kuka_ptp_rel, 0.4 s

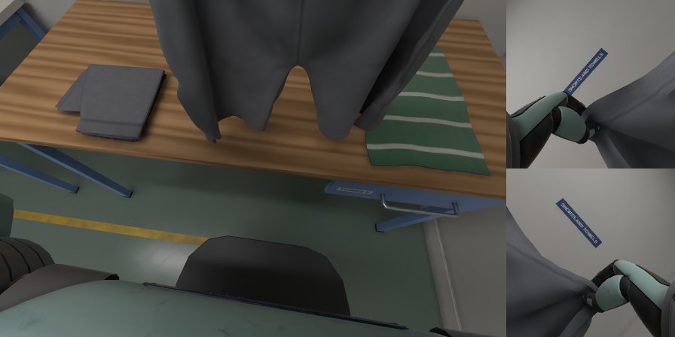R joints 102 61 -29 126 102 -139 117, 473 -148 1300, 64 0 -77, 77 0 64, 0, tips 12 38 102, 14 51 105, 4 50 105. L joints 101 61 -27 125 103 -140 116, 474 154 1301, 64 0 -77, -77 0 -64, 0, tips 13 -37 102, 15 -50 105, 4 -48 104. Torso joints 204. Base. Head 8 55. Camera 151 10 1302, 41 8 -91, 14 -99 -2

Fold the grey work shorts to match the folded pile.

R: PTP_REL {A1 6.44, A2 3.31, A3 -1.48, A4 1.81, A5 12.96, A6 1.65, A7 2.41}
R: GRIP(0.0)
L: PTP_REL {A1 0.61, A2 7.54, A3 4.97, A4 3.02, A5 12.93, A6 3.94, A7 -2.93}
